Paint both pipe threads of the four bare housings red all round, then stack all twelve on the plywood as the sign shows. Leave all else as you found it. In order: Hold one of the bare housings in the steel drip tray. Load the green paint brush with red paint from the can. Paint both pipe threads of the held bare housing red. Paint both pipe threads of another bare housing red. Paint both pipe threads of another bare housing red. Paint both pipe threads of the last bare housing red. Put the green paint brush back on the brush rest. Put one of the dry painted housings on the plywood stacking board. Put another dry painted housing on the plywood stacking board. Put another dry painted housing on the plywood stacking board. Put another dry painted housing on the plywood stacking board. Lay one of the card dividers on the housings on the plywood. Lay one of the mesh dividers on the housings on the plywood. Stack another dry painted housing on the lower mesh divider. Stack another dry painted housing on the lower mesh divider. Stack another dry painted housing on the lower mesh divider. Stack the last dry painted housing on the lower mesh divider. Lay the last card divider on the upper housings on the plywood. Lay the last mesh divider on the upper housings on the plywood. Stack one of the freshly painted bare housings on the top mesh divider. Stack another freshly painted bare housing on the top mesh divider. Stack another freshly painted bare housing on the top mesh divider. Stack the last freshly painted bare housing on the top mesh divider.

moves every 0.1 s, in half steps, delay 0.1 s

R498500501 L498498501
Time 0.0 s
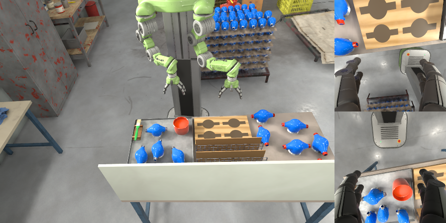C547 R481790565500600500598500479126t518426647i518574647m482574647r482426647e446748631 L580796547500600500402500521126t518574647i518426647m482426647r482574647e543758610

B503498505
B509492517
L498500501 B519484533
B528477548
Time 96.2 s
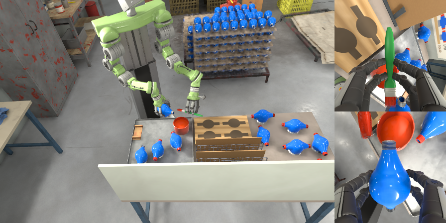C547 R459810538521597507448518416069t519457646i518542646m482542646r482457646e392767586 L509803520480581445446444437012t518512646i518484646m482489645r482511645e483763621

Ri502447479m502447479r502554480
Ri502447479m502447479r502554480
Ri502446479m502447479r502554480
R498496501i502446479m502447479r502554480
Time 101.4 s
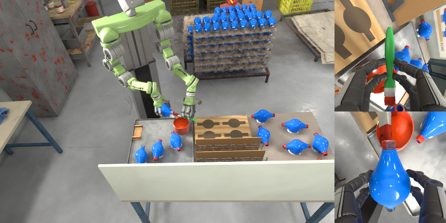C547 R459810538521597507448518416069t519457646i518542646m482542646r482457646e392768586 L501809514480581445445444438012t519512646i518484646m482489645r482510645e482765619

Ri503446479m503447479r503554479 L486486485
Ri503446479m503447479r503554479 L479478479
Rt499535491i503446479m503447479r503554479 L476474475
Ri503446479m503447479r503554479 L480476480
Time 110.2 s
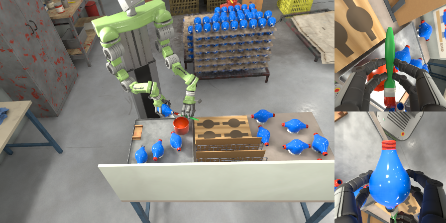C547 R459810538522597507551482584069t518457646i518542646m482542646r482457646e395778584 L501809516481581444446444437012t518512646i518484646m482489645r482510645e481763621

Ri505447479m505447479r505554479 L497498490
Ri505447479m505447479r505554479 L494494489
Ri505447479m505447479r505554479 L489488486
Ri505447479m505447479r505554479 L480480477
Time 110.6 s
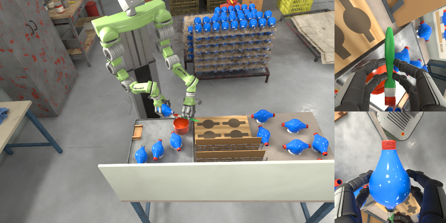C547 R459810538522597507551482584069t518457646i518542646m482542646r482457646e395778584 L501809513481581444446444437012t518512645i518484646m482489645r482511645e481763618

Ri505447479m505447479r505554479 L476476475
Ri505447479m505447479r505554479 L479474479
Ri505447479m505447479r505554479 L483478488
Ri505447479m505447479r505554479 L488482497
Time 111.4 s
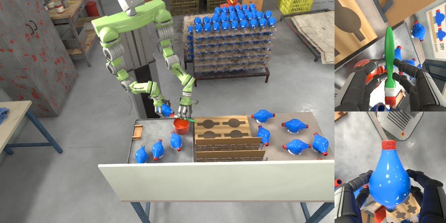C547 R459810539521597508550482585069t518457646i518542646m482542646r482457646e395778584 L495801508481581444446444437012t518512645i518484646m482489645r482511645e480760616

Ri505446479m505447479r505553479 L505480516
R498496501500502500500i505446479m505447479r505554479 L508484514
Ri505447479m505447479r505554479 L510490510
R498494501i505446479m505447479r505553479 L512494509
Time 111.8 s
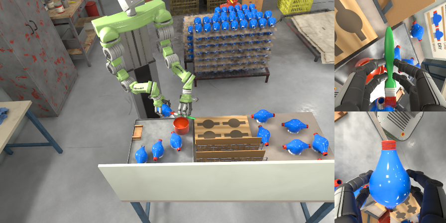C547 R459810539521597508551482584069t518457646i518542646m482542646r482457646e395778584 L496798511481581444446444437012t518512645i518484646m482489645r482511645e481759618

Ri505446479m505447479r505553479 L512496509500502500500
Ri505447479m505447479r505554479 L508500511
Ri505447479m505447479r505554479 L511508517
Ri505447479m505447479r505554479 L518518527
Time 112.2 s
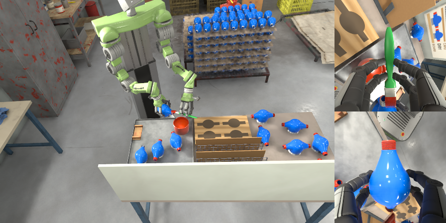C547 R459810538521597508551482584069t518457646i518542646m482542646r482457646e395778584 L499798513480581444446444437012t518512645i518484646m482489645r482511645e481759618

Ri505447479m505447479r505554479 L520522530
Ri505447479m505447479r505554479 L519520525
Ri505447479m505447479r505554479 L512518519
Ri505447479m505447479r505554479 L501516512
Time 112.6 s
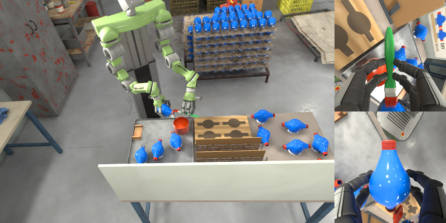C547 R459810538521597508551482584069t518457646i518542646m482542646r482457646e395778584 L503802518480581444446443437012t518512645i518484646m482489645r482511645e481761622

Ri505447479m505447479r505554479 L495514506
Ri505447479m505447479r505554479 L492514503
Ri505447479m505447479r505554479 L493514498
Ri505447479m505447479r505554479 L493518490
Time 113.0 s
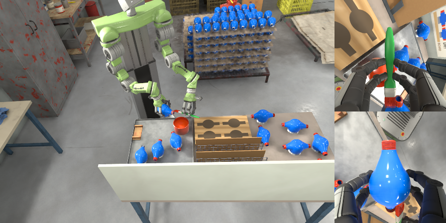C547 R459810538521597508551482584069t518457646i518542646m482542646r482457646e395778584 L502806519480581444446444438012t518512645i518484646m482489645r482511645e480762623

Ri505447479m505447479r505554479 L493518488
Ri505447479m505447479r505554479 L496512488
Ri505447479m505447479r505554479 L499504488
Ri505447479m505447479r505554479 L499498488
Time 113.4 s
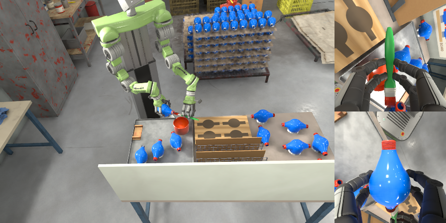C547 R459810538521597508551482584069t518457646i518542646m482542646r482457646e395778584 L502809516480581444446444438012t518512645i518484646m482489645r482511645e481763621

Ri505447479m505447479r505554479 L496496488
Ri505447479m505447479r505554479 L494496489500498500500
Ri505447479m505447479r505554479 L489490486
Ri505447479m505447479r505554479 L481480479
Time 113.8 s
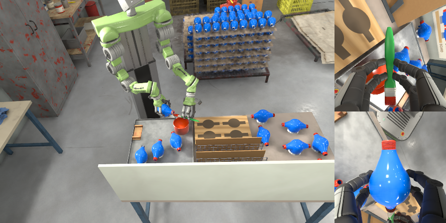C547 R459810538521597507551482584069t518457646i518542646m482542646r482457646e395778584 L501808513481581444446444437012t518512645i518484646m482489645r482511645e481762618

Ri505447479m505447479r505554479 L476474475
Ri505447479m505447479r505554479 L479474479
Ri505447479m505447479r505554479 L483478488
Ri505447479m505447479r505553479 L486484498
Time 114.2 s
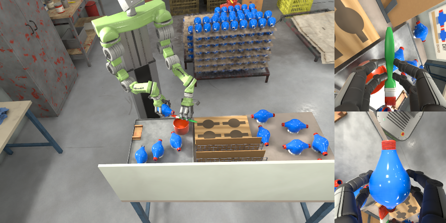C547 R459810538521597508551482584069t518457646i518542646m482542646r482457646e395778584 L497804508481581444446444437012t518512645i518484646m482489645r482511645e481760615

Ri505446479m505447479r505553479 L489486506
Ri505446479m505447479r505553479 L493484508
Ri505446479m505447479r505553479 L496480511
Ri505446479m505447479r505553479 L499478516
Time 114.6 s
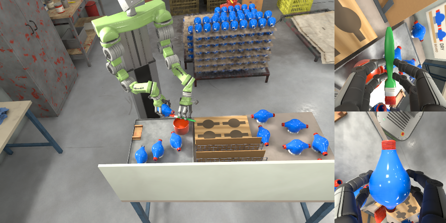C547 R459810539522597507551482584069t518457646i518542646m482542646r482457646e395778584 L495801508481581444446444437012t518512645i518484646m482489645r482511645e480760616

Ri505446479m505447479r505553479 L505480516500502500500t500468481
Ri505446479m505447479r505553479 L508486514
Ri505446479m505447479r505553479 L510490510
Ri505446479m505447479r505553479 L513492508
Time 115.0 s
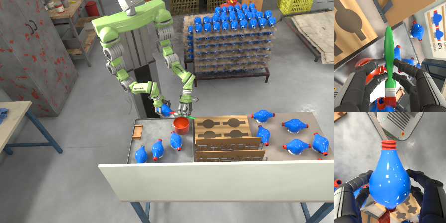C547 R459810539521597508551482584069t518457646i518542646m482542646r482457646e395778584 L497798511481580444446443437012t519512645i518484646m482489645r482511646e481759618

Ri505446479m505447479r505553479 L512496509
Ri505446479m505447479r505553479 L508500511
Ri505446479m505447479r505553479 L511508517
Ri505447479m505447479r505553479 L518518527
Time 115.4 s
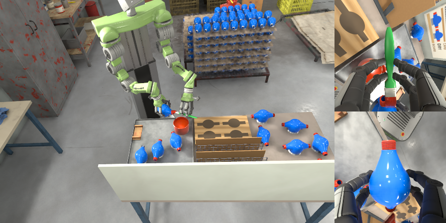C547 R459810538521597508551482584069t518457646i518542646m482542646r482457646e395778584 L499798513481581444446444437012t518512646i518484646m482489645r482511645e481759619

Ri505447479m505447479r505553479 L520524530
Ri505447479m505447479r505553479 L518522527
Ri505447479m505447479r505553479 L512518519
Ri505447479m505447479r505553479 L501514512
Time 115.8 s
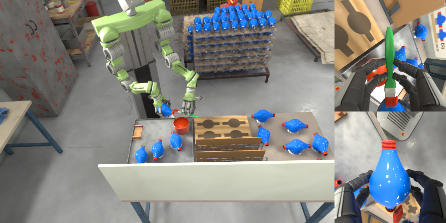C547 R459810538521597508551482584069t518457646i518542646m482542646r482457646e395778584 L503802518480581444446443437012t518512646i518484646m482489645r482511645e481760622

Ri505447479m505447479r505553479 L495514506
Ri505447479m505447479r505553479 L494512502
Ri505447479m505447479r505554479 L508508504
Ri505447479m505447479r505554479 L534494509
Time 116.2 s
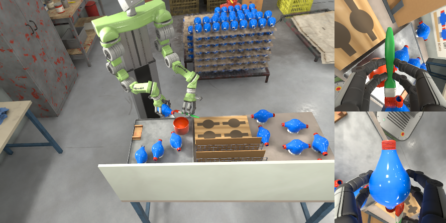C547 R459810538521597508551482584069t518457646i518542646m482542646r482457646e395778584 L503805519480581444446444438012t518513646i518484646m482489645r482511645e480761623

Ri505446479m505447479r505553479 L544488512
Ri505446479m505447479r505553479 L527490509
Ri505446479m505447479r505553479
Ri505447479m505447479r505553479
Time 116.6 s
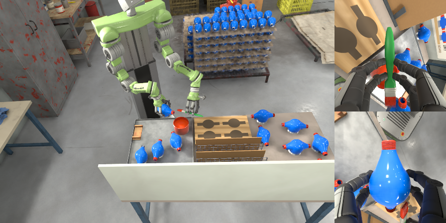C547 R460810538521597508551482584069t518457646i518542646m482542646r482457646e395778584 L509804520481581444446444437012t518512646i518484646m482489645r482511646e482761622

Ri505447479m505447479r505553479
Ri505446479m505447479r505553479
Ri505446479m505447479r505553479
Ri506446479m506447479r505553479
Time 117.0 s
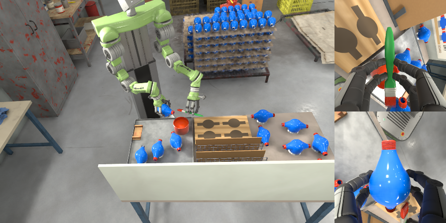C547 R459810538521597508551482584069t518457646i518542646m482542646r482457646e395778584 L509804520481581444446444437012t518512646i518484646m482489645r482511646e482761622

Ri506447479m506447479r505553479 L497498502
Ri506447479m506447479r505553479 L484500502
Ri506446479m506447479r505553479 L470502500502500499500
Ri506446479m506447479r505553479 L464504495
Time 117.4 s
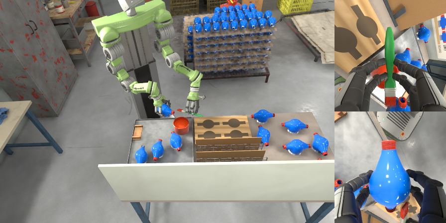C547 R459810538521597508551482584069t518457646i518542646m482542646r482457646e395778584 L506805520481581444446444437012t518512646i518484646m482489645r482511646e481761623

Ri506446479m506447479r506553479 L466508488
Ri506446479m506447479r506553479 L476514485
Ri506447479m506447479r506553479 L486518485
Ri506447479m506447479r506554479 L495514486
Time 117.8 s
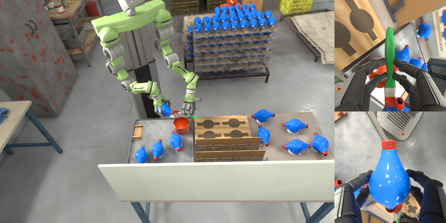C547 R459810538521597507551482584069t518457646i518542646m482542646r482457646e395778584 L501808517481581445446445437012t518513646i518485646m482489645r482511645e480762622

Ri506447479m506447479r506554479 L499508488498500501500
Ri506447479m506447479r506553479 L499500488
Ri506447479m506447479r506553479 L499498488
Ri506447479m506447479r506553479 L496494488
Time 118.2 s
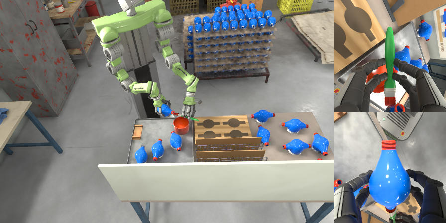C547 R459810538522597507551482584069t518457646i518542646m482542646r482457646e395778584 L501809515481581444446444438012t518513646i518485646m482489645r482511645e481762619

Ri506447479m506447479r506553479 L492494489
Ri506447479m506447479r506553479 L484484482
Ri506446479m506447479r506553479 L476476475
Ri506446479m506447479r506553479 L477474477
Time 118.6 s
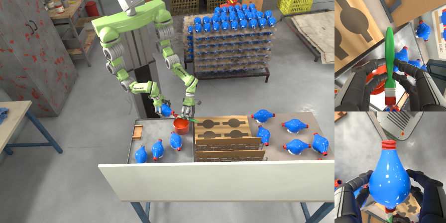C547 R459810538521597507551482584069t518457646i518542646m482542646r482457646e395778584 L499807511481581444446444437012t518513646i518484646m482489645r482511646e481761617

Ri506447479m506447479r506553479 L482476483
Ri506447479m506447479r506553479 L485482494
Ri506447479m506447479r506553479 L488484501
Ri506446479m506447479r506553479 L492486509
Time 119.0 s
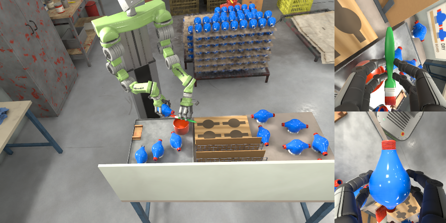C547 R459810538521597508551482584069t518457646i518542646m482542646r482457646e395778584 L496803508481581444446444437012t518512646i518484646m482489645r482511646e481759615

Ri506446479m506447479r506553479 L496484511
Ri506446479m506447479r506553479 L498480514
Ri506446479m506447479r506553479 L502478516
Ri506446479m506447479r506553479 L506480515
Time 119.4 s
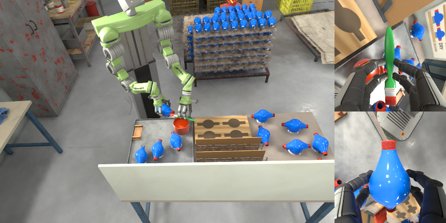C547 R459810538521597508551482584069t518457646i518542646m482542646r482457646e395778584 L495799510481581444446444437012t518512646i518484646m482489645r482511646e480758617

Ri506447479m506447479r506553479 L508488511
Ri506446479m506447479r506553479 L512494509
Ri506446479m506447479r506553479 L513496508502502499500t500468480m500543467r500457468
Ri506446479m506447479r506553479 L510498510
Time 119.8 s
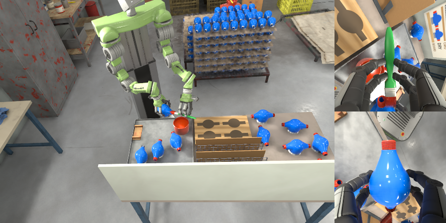C547 R459810538521597508551482584069t518457646i518542646m482542646r482457646e395778584 L497797511481581444446444437012t518512646i518484646m482489645r482511646e481758617

Ri506446479m506447479r506553479 L508502514
Ri506447479m506447479r506553479 L515512524
Ri506447479m506447479r506553479 L520520530
Ri506447479m506447479r506553479 L519524528
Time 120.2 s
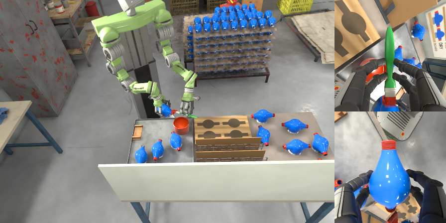C547 R459810538521597508551482584069t518457646i518542646m482542646r482457646e395778584 L500799515481581445445445437012t518512646i518484646m482489645r482511646e481758620

Ri506447479m506447479r506553479 L514520522
Ri506447479m506447479r506553479 L505516514
Ri506447479m506447479r506553479 L497514510
Ri506447479m506447479r506553479 L494514505
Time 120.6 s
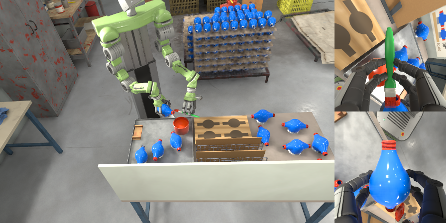C547 R459810538521597508551482584069t518457646i518542646m482542646r482457646e395778584 L503804519480581445445444437012t518513646i518484646m482489645r482511645e481760622

Ri506447479m506447479r506553479 L498512501
Ri506447479m506447479r506553479 L522500506
Ri506447479m506447479r506553479 L544490512
Ri506447479m506447479r506553479 L537490512
